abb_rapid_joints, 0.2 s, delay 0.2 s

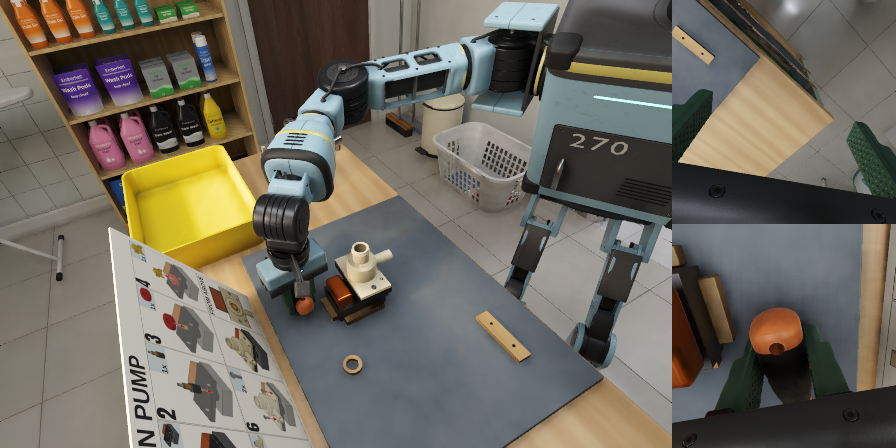R joints 115 52 -103 70 94 -76 134, 586 -430 32, 0 -1 -100, 91 -42 1, 32. L joints 154 30 -94 101 125 -98 73, 418 111 359, 0 0 -100, 0 100 0, 110. Torso joints 410. Base. Camera 909 -84 620, -60 -45 -66, -54 84 -8
T_ROB_R: MoveAbsJ [114.8,51.6,-102.9,70.3,93.6,-76.4,133.5], vmax, fine, tool0;
T_ROB_R: g_MoveTo 31.9;
T_ROB_L: MoveAbsJ [153.7,29.8,-93.6,101.0,124.8,-98.4,72.8], vmax, fine, tool0;
T_ROB_L: g_MoveTo 110.0;
Set_torso [410.1];
Set_base [0.0,0.0,0.0];

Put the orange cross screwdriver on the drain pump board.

T_ROB_R: MoveAbsJ [114.0,51.4,-102.8,70.0,93.4,-75.5,133.2], vmax, fine, tool0;
T_ROB_R: g_MoveTo 28.5;
Set_base [0.1,0.1,0.0];
